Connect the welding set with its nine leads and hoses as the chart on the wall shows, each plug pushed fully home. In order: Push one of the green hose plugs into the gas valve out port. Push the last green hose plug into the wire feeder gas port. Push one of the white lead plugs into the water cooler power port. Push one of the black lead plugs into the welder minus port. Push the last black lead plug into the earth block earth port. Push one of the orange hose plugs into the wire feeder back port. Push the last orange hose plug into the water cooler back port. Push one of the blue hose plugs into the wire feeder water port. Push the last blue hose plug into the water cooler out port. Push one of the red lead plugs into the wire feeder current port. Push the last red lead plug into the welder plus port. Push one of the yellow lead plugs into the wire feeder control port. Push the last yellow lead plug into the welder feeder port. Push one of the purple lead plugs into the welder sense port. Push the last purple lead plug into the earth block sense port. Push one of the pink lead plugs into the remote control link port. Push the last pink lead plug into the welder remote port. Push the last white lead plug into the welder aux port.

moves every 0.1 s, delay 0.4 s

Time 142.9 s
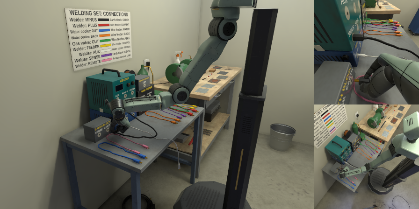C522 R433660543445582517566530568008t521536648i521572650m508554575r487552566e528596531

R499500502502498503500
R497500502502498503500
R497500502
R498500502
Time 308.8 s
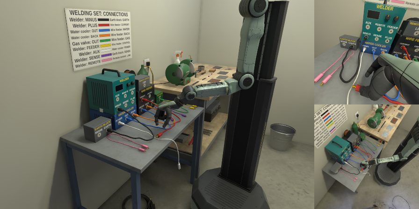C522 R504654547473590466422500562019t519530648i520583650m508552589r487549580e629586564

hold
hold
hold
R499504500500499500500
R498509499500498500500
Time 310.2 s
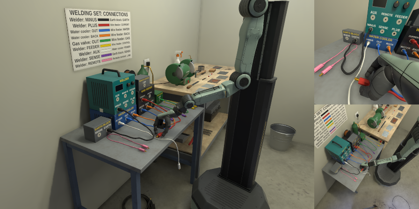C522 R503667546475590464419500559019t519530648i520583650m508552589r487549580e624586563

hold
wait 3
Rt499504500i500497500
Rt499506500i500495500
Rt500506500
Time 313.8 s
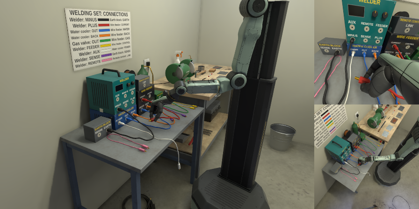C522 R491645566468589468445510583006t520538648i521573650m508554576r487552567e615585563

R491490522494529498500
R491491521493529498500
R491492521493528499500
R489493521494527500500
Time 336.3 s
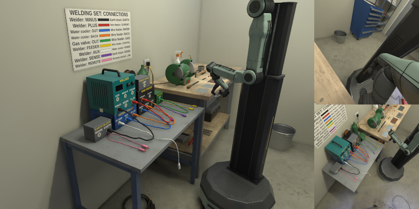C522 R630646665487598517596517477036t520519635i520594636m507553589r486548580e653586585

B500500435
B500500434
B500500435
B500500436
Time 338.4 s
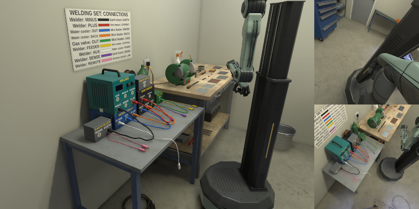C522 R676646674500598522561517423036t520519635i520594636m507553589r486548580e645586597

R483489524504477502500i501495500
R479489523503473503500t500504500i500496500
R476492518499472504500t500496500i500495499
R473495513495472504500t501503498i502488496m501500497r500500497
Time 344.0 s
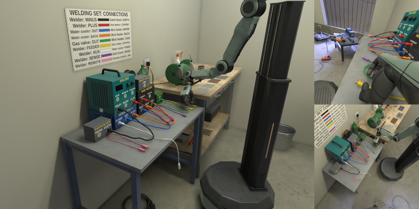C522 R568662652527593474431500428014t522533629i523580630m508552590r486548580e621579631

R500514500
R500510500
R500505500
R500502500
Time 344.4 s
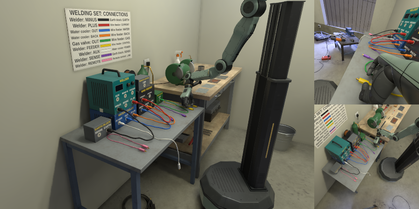C522 R568668652527593474431500428014t522533629i523580630m508552590r486548580e619577634

hold
hold
hold
hold
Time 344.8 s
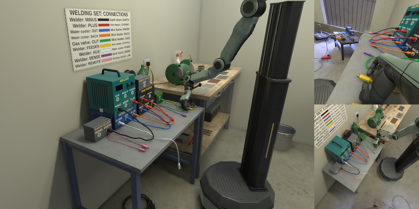C522 R568672652527593474431500428014t522533629i523580630m508552590r486548580e617576636

R500501500500500500500t500503500i500497500
Rt500505500i500495500
hold
Ri501495500
Ri501495500
Rt500501500i501495500
Rt500502500i500495500
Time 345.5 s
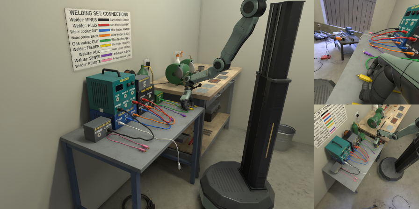C522 R568672652527593474431500428009t522537629i523577631m508552590r486548580e617576636

Rt500502500i500495500
Rt500503500i500495500
Rt500499499i500499499
Rt501509496i502490495m500500498r500500498
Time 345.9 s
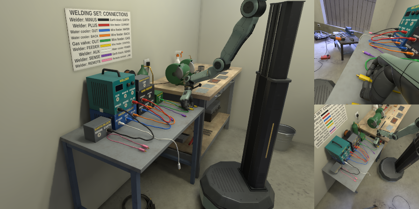C522 R568672652526593474431500428005t522539629i524573631m508552589r486548580e617576636

Rt502518491i504482490m500500496r500500496
Rt503524487i505477486
Rm500500496r500500496
R501499499m500500496r500500497
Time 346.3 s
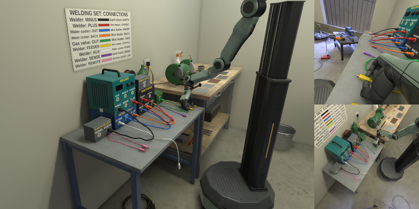C522 R568672652526593474431500428003t522539629i524571631m508552589r486548580e617576636

R502495499m500500496r500500497
R501488499i505478486m500500496r500501497
R500481500
R500480500t503523487m500500496r500501497
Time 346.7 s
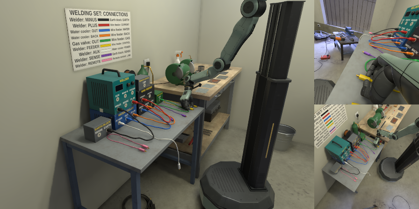C522 R568672652526593474431500428000t522542628i524569630m508553584r487548575e618576636

R501485500
R500491500m500501497r500501497
hold
R500499500
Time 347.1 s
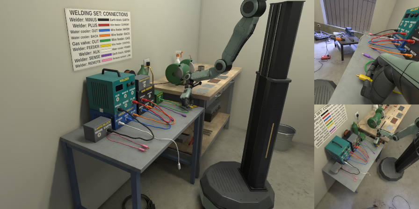C522 R568666652527593474431500428000t522542628i524569630m508553580r486549572e621579632

Rm500501499r500502498
hold
R500498500500501500500
R499494500500505500500
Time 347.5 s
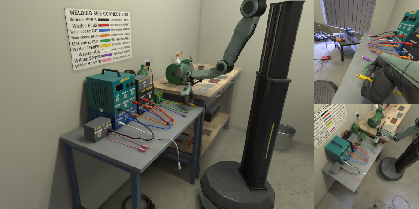C522 R568662652527593474431500428000t522542628i524569630m508554576r486550569e622579631

R499487501500510500500
R498479502500516500500
R498473502500522500500
R498469503500526500500
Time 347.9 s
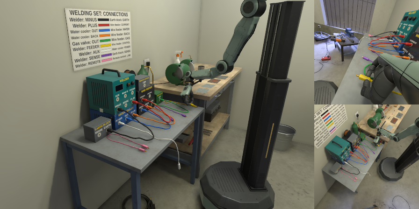C522 R568661652527593474430500429001t522542628i524569630m508554576r486552567e623579630

R497467503500528500500
R497465503500528500500
R497464503499529499500
R497464502499530499500
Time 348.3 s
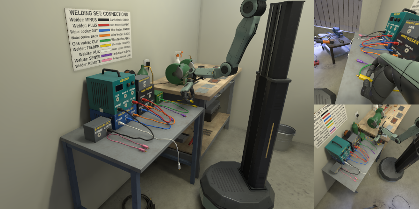C522 R567652653519593468413501451001t522542628i524569630m508554576r486552567e632583621

R497464502500530500500
R497464502500529500500
R497464502500529500500
R496463503500529501500
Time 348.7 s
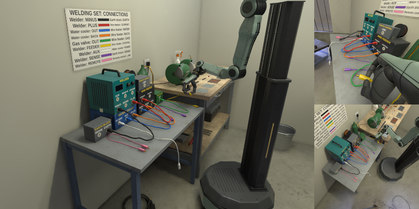C522 R565636654504593463400501493001t522542628i524569630m508554576r486552567e641586609

R494462503499529502500
R493460503499529504500
R492458503500528507500
R490456504501527509500
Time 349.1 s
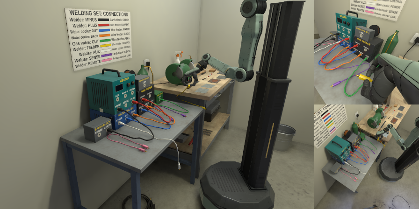C522 R563620656487593465407501537001t522542628i524569630m508554576r486552567e648586598

R489456504502527510500
R489459504502525509500
R489461504503523509500
R489462504504522508500
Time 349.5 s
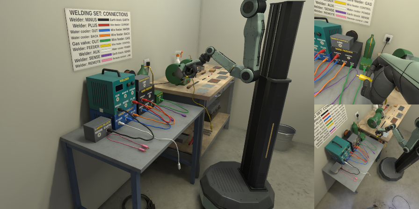C522 R559602658467591475432495573001t522542628i524569630m508554576r486552567e655585592

R490464503504521508500
R490464503505521507500
R490463504505521507500
R490461504505521508500
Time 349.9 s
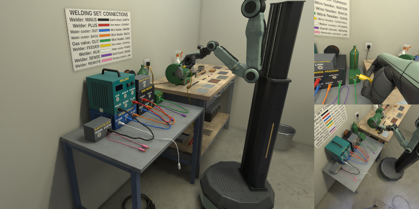C522 R554583661449586495465484592001t522542628i524569630m508554576r486552567e657585594

R490455504505522510500
R491447503504522514500
R493441502503520518500
R495437500503518520500
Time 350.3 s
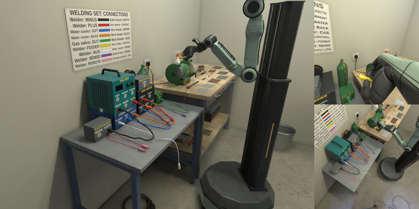C522 R549566663441578520498475597001t522542628i524569630m508554576r486552567e648586602

R494434495504517522500
R493433490506516523500
R491434485508516523500
R489437480509515522500
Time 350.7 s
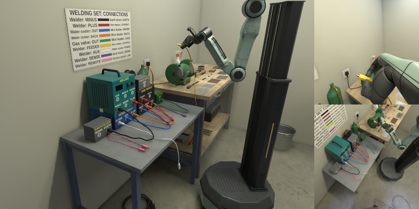C522 R546541665434561544535473590001t522542628i524569630m508554576r486552567e626584605

R487446473509510520500
R486458468509505519500
R486473463509498518500
R485486457508492516500
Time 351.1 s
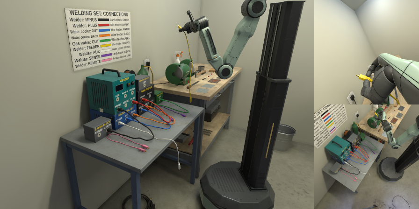C522 R543511661432531566564482575001t522542628i524569630m508554576r486552567e603577600

R483496451505488513500
R481501446503487511500
R478503440501489508500
R477503436499492505500
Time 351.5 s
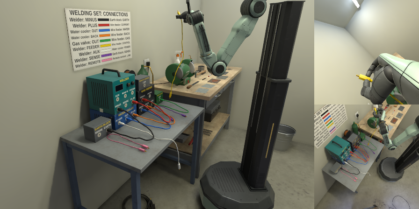C522 R537493646429502571570491570001t522542628i524569630m508554576r486552567e598574591

R476503435497494503500
R477503436497495502500
R478502440497496500500
R480504445498497499500
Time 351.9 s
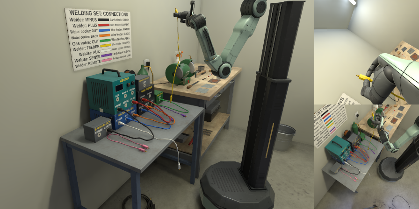C522 R528492621420488559559499580001t522542628i524569630m508554576r486552567e600573581

R481509451500497499500
R482517456
R485529461501496498500
R486541466502494498500
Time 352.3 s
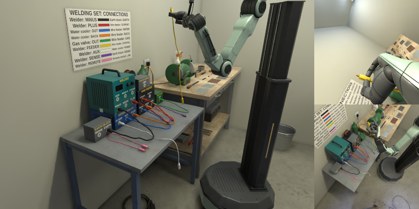C522 R518493593417487555555505584001t522542628i524569630m508554576r486552567e595566568

R488550472503493498500
R491555477503493497500
R493558482502493497500
R495559488502493497500
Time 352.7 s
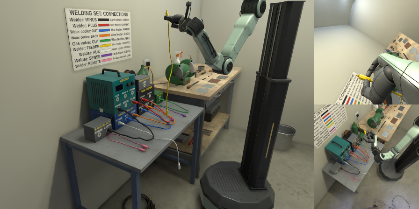C522 R511502574415487551551504586001t522542628i524569630m508554576r486552567e597565563

R496559497499494493500
R497559505496495489500
R497560513493495485500
R497560518491496481500
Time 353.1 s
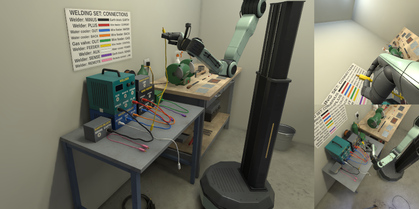C522 R507526564410487542543499590001t522542628i524569630m508554576r486552567e605571567

R497560521489497479500
R497559523489498478500
R497557528491499480500
R499555533493499482500
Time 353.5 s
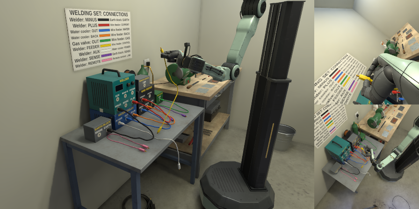C522 R505554567407505535535499594001t522542628i524569630m508554576r486552567e612576574

R500552537494499485500
R502549541495500487500
R502548544496500488500
R502547545495500488500
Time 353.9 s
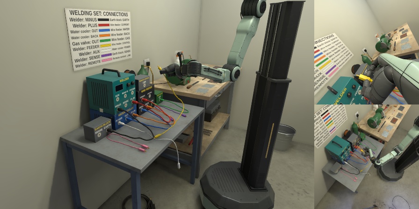C522 R504581578412537530533503594001t522542628i524569630m508554576r486552567e615579582

R502545545493502488500
R502542546490503487500
R501539548486505485500
R501536550483506484500
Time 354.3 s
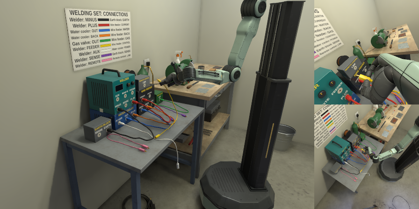C522 R505604597421556525533504594001t522542628i524569630m508554576r486552567e620582591

R500533549482507485500
R499532548482507486500
R494529543484505488500
R488524537488504491500
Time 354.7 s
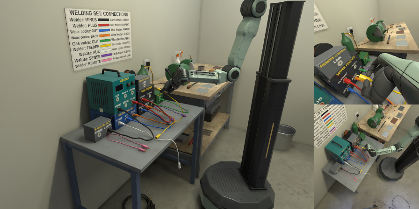C522 R507624617435574517540514590001t522542628i524569630m508554576r486552567e618582597

R483517529493503494500
R480512522497502497500
R481507515499501499500
R484503510
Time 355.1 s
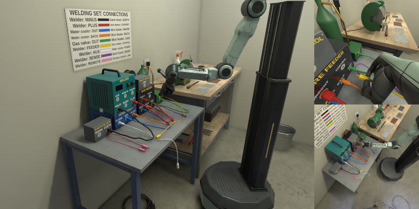C522 R507638636451587500551529581001t522542628i524569630m508554576r486552567e606578605

R490500505
R495499502
R498500501
hold
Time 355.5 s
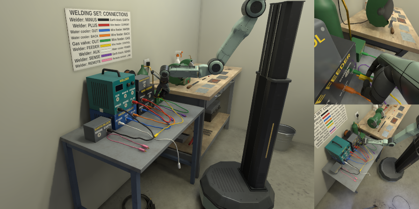C522 R499644646454589496555531578001t522542628i524569630m508554576r486552567e595572609

hold
hold
hold
hold
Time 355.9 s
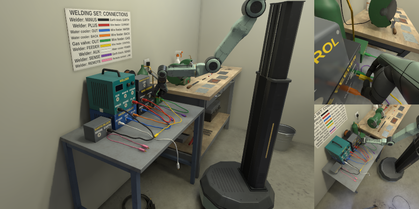C522 R497644647454589497555531578001t522542628i524569630m508554576r486552567e593571610

hold
R499500500
R497500500
R495499501
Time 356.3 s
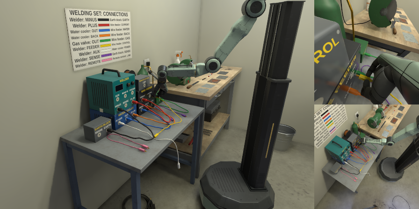C522 R497644647454589497555531578001t522542628i524569630m508554576r486552567e593571610

R495499502500499499500
R496500502
R497500502
hold
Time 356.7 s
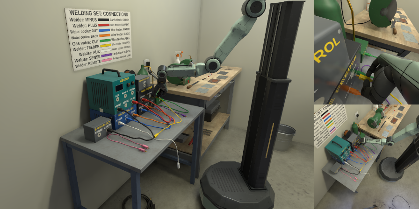C522 R496644647454589497555531578001t522542628i524569630m508554576r486552567e592571610

hold
hold
hold
hold
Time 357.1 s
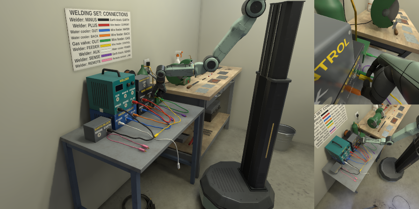C522 R494644648455589497554530578001t522542628i524569630m508554576r486552567e590569610

R499500500
hold
R498499501499501500500
R497499502
R496500502500500500500
hold
R498500501
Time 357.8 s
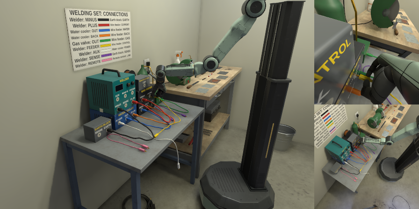C522 R494644648455589496554530578001t522542628i524569630m508554576r486552567e589569611

hold
hold
hold
hold
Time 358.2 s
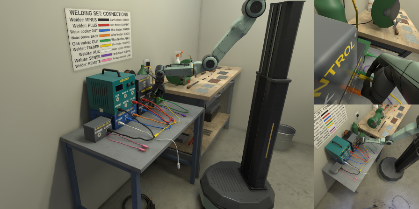C522 R493644648455589496555531578001t522542628i524570630m508554576r486552567e588568611

hold
R499499501
R498499501501500503500
R496499501503501505500
R493499502503501504500
R490498503
R489497502
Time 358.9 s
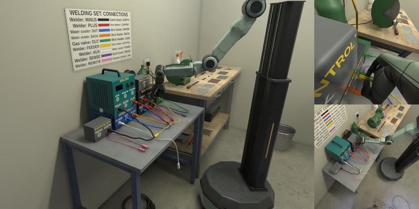C522 R493644648454589497554531578000t522542628i524570630m508554576r486552567e589569611

R488496502500500501500
R488497501
R490497500
R492497500
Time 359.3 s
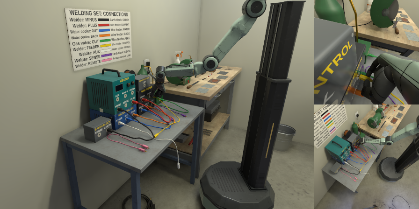C522 R491644649451587500555531578000t521543628i524570630m508554576r486552567e588568610

R492498502
R493498503
R494499503
R496499502
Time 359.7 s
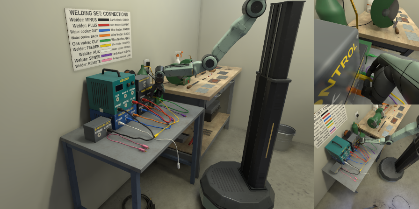C522 R490644649451587500555531578000t521543628i524570630m508554576r486552567e587567611

R498499501
R499499500
Rt505522487
hold
